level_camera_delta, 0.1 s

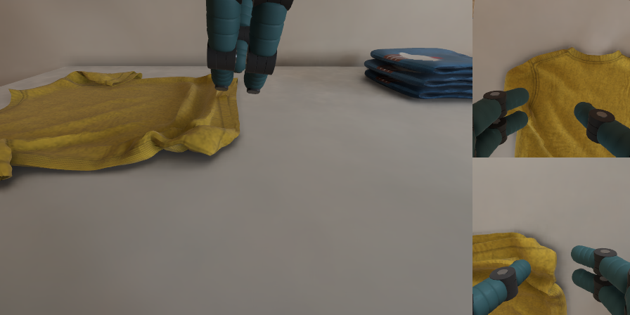R 2 30 168, -9 100 -1, 0 -1 -100, 36, tips 0 -27 145, 12 26 147, -12 26 146. L -299 -65 206, -27 96 -1, -6 -1 100, 40, tips 0 29 146, 12 -28 147, -12 -28 147. Base. Head 0 37. Camera 929, 0 60 80, 100 0 0

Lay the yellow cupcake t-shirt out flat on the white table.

R498502500500498499499t500500500i500500500m500500500 L512501515502489497492t500496499i500503499m500503500 B500500500 E500500
